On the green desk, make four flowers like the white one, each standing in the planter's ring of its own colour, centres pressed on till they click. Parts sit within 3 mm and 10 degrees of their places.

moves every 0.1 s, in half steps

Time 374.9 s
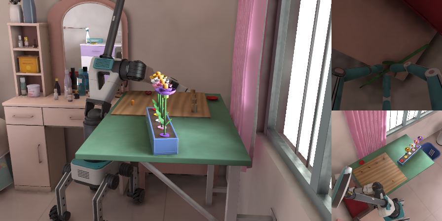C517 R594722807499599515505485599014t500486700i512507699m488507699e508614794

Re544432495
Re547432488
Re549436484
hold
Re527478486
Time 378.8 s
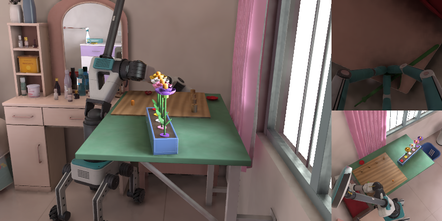C517 R593735809496599514506486599002t500493700i506503700m492505700e519612786

Rt500510495i488494494m513492494
Rt500517494i481490491m520488491
Rt500517493i480489490m521487490
hold
hold
R496488496
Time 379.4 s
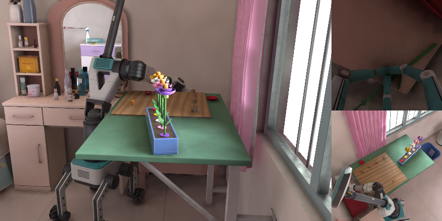C517 R593735809496599514506486599000t500496698i504503699m494504699e519612786

R494478496
R490468495
R488460495
R481444493
R473428492
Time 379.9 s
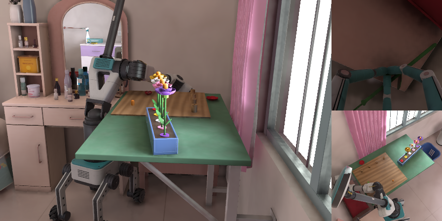C517 R592731808496599514506486599000t500496698i504503699m494504699e516607790

R467412492
R461404491
R459402489
R459400489
R459400489
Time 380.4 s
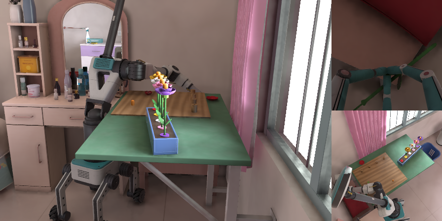C517 R585714807496599514506486599000t500496698i504503699m494504699e508592801

R457400489
R457402489
R459406489
R465420491
R473436494e483458509
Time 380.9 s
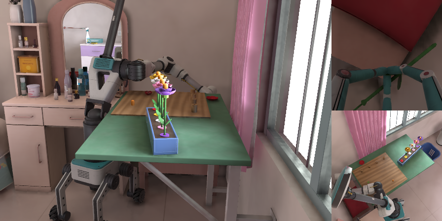C517 R578697805496599514506486599000t500496698i504503699m494504699e500578808

R482460495
hold
R494490498
hold
hold
hold
